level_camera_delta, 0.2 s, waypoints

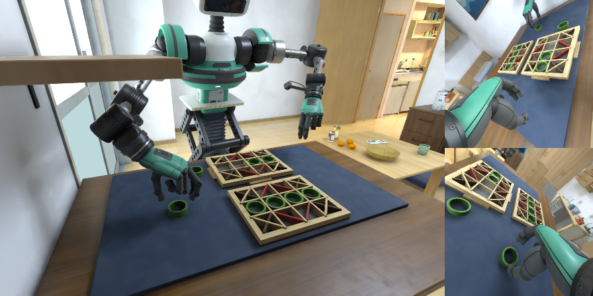R -115 321 449, 3 100 0, 99 -3 10, 59, tips 15 10 124, 24 83 125, 7 84 125, -10 40 66, -22 39 60. L 306 285 783, -3 100 -8, 37 8 93, 37, tips 15 -21 124, 24 -73 126, 6 -73 125, -10 -40 66, -21 -39 60. Base. Camera 384, 0 40 92, 100 1 0

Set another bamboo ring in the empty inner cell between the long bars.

R500500500500500500501t500500500m500500500r500500500l501500500 L510498505500500500501t500500500i500500499m500500500r500500500l501500500 B500500500
